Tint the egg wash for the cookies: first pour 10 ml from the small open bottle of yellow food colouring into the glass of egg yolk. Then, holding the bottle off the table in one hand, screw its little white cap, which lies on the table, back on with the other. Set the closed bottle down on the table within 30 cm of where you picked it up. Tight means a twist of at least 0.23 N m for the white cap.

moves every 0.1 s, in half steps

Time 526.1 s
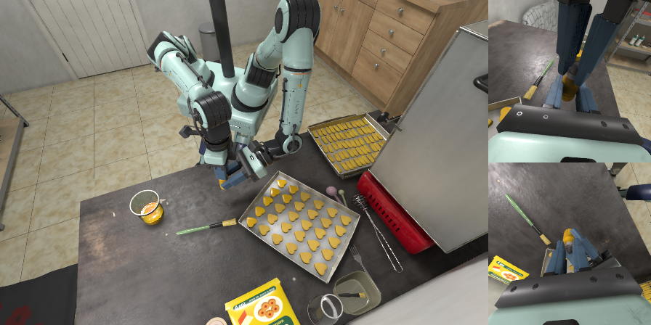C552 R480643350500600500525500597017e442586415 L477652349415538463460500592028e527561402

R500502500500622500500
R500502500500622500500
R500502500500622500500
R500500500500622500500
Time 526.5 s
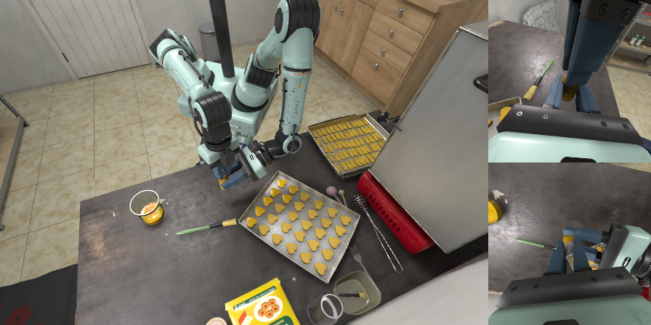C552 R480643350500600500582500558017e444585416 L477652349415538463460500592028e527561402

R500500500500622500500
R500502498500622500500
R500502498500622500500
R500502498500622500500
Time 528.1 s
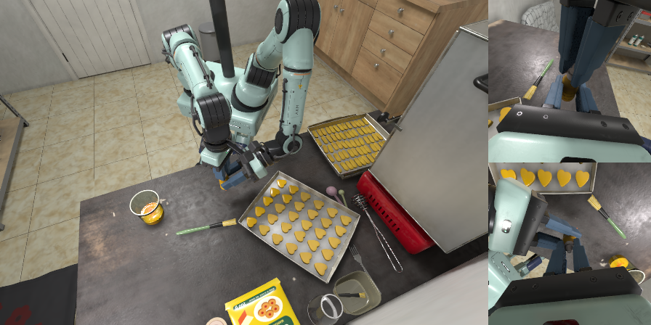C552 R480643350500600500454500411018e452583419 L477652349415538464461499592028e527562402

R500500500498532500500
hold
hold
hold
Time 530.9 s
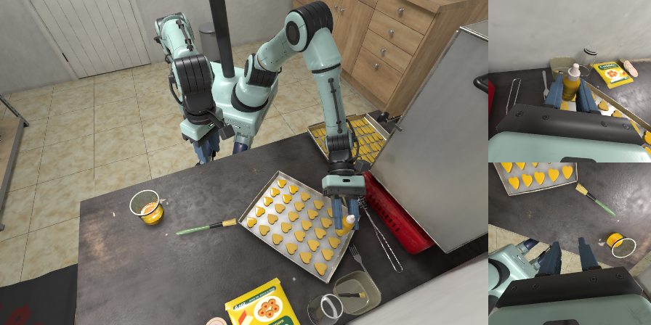C552 R472623352500600500442500418035e448576423 L561647308500538407400499500028e534566400

R490490503 L607534441500452500500
R492492503 L599544441500454500500
R492492503 L593552440500456500500
R494492503 L581562445500466500500
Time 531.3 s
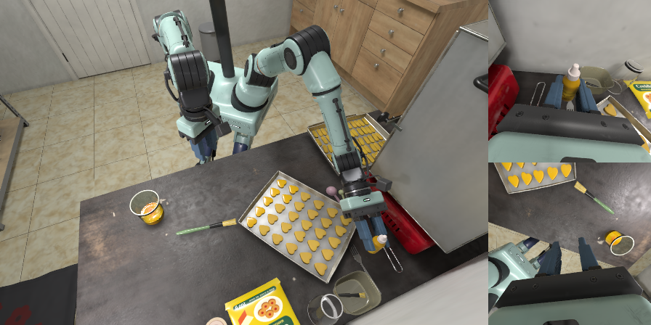C552 R470621353500600500442500418035e447575423 L579653299524538411404499473028e533576390

L564564449
R498496502 L543560458
L526552469
L512540479
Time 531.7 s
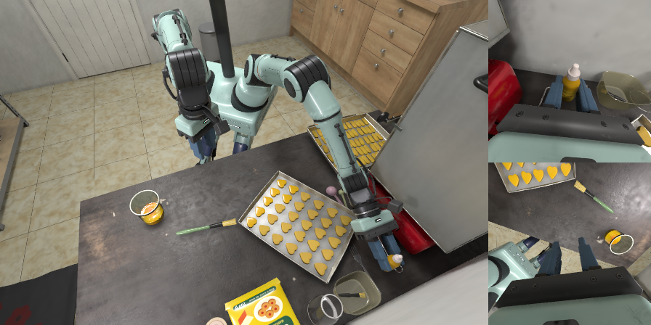C552 R470621353500600500442500418035e447575423 L588663291532538413406499465028e534589382

L505528489
R500498500 L501516494
hold
hold
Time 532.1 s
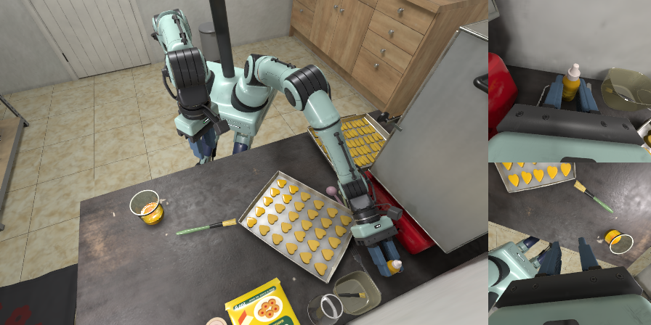C552 R470620353500600500442500418035e447575423 L589667290532538413406499465028e534593381

hold
hold
L498502500500500500522
hold
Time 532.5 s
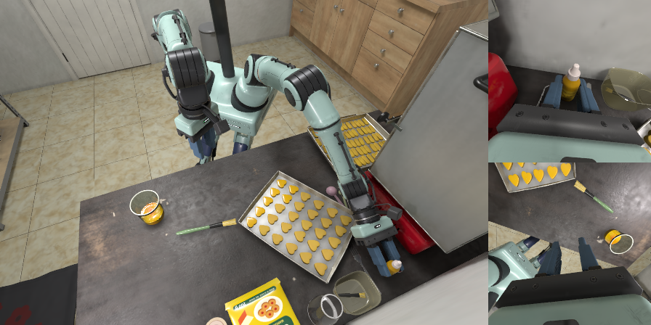C552 R470620353500600500442500418035e447575423 L589667290532538413406499465045e534593381

L500502500
hold
hold
L497494510
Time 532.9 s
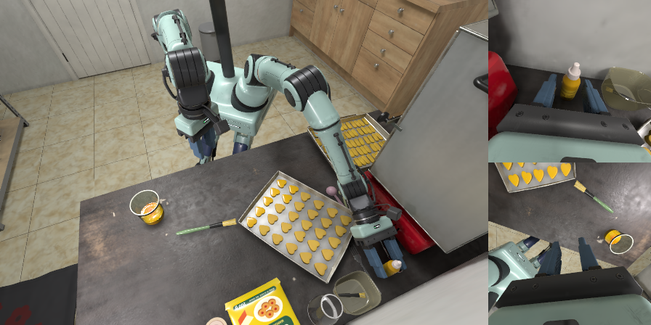C552 R470620353500600500442500418035e447575423 L589667290532538413406499465050e534593381

L489486527
L480472550
L474456572
L470442585
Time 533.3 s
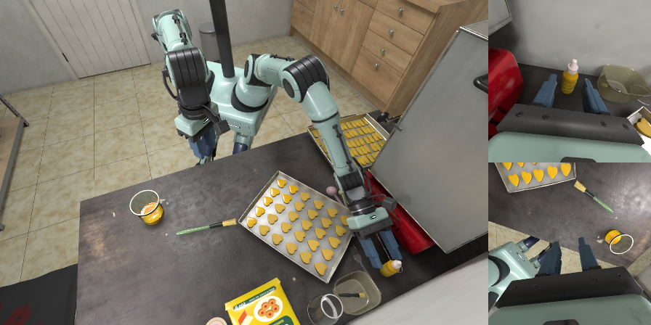C552 R470620353500600500442500418035e447575423 L586663296532537413406499465050e532586383

L470430587
L471430577
L477434562
L485454543
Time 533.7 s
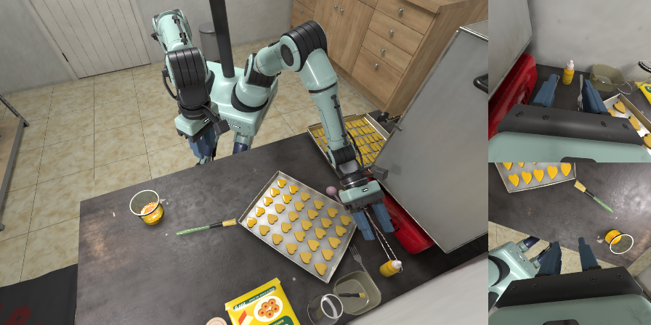C552 R470620353500600500442500418035e447575423 L581652310532537413406499465050e531571394

L494474521
L497490508
hold
hold
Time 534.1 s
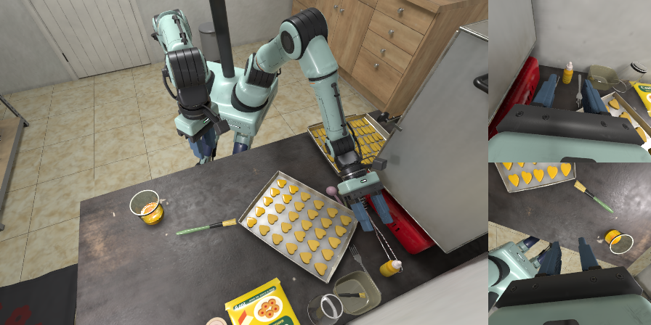C552 R470620353500600500442500418035e447575423 L580649312532538413406499465050e531567397

hold
hold
hold
hold
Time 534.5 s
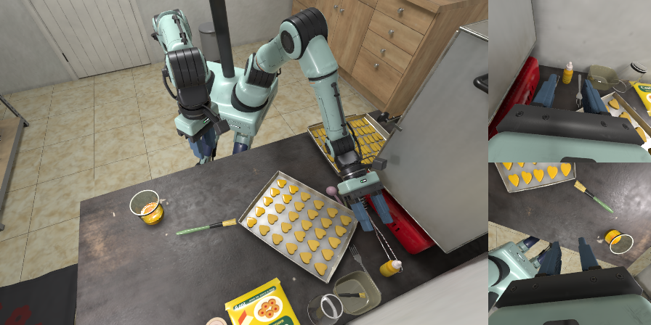C552 R470620353500600500442500418035e447575423 L580649312532538413406499465050e531567397

hold
hold
hold
hold
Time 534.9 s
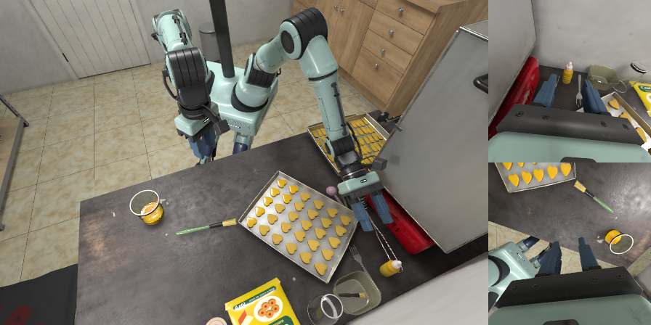C552 R470620353500600500442500418035e447575423 L580649312532538413406499465050e531567397

hold
hold
hold
hold
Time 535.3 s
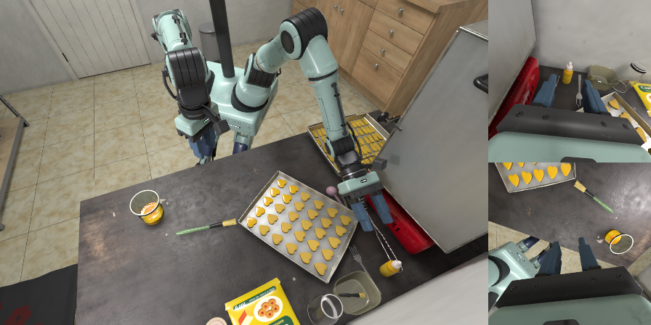C552 R470620353500600500442500418035e447575423 L580649312532538413406499465050e531567397

done
